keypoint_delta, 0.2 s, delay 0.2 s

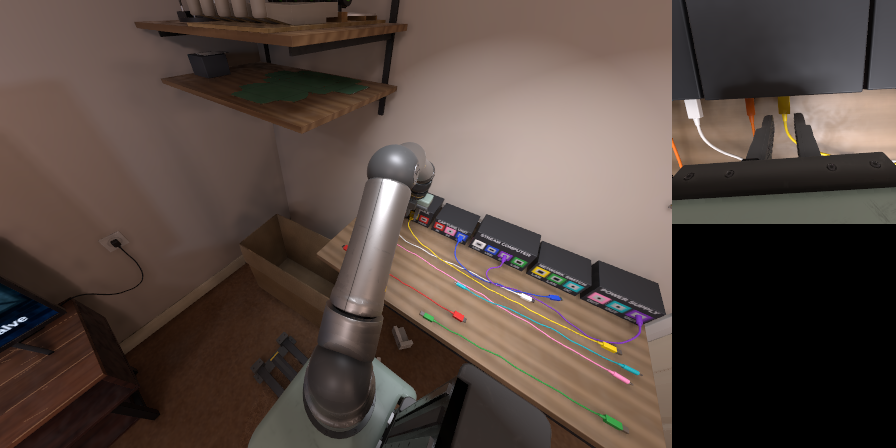R 314 619 691, 11 98 15, 80 0 -60, 23. Base. Camera 685, 0 70 71, 100 0 0

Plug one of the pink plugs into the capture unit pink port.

R470477465473500489489500526 B500500500
